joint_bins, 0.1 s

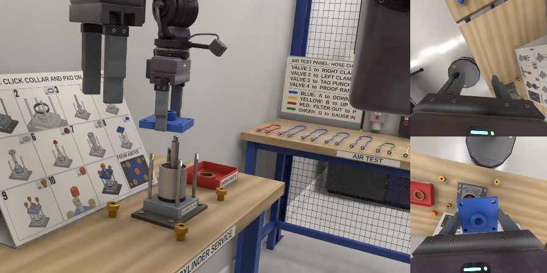R joints 110 15 -113 94 -71 18 -28, 479 -31 200, 0 0 -100, -29 96 0, 83. L joints 147 61 -132 127 -83 25 29, 378 276 292, 0 0 -100, 88 -48 0, 62. Torso joints 786. Base. Camera 26 678 358, 45 -87 -21, -88 -48 8

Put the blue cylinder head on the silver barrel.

126 131 125 130 130 125 141 170 127 129 127 128 128 127 128 143 129 128 128 128
